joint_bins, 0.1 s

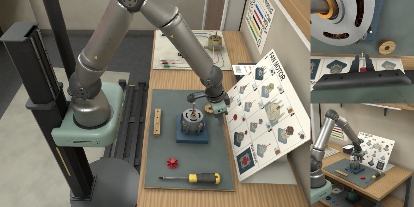R joints -4 26 -9 117 20 22 151, 553 -14 52, 29 5 -96, -15 99 0, 18. Torso joints 469. Base. Camera 342 -717 802, -5 72 -69, 100 5 -2

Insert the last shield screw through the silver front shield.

128 129 128 128 129 127 128 41 128 128 128 128
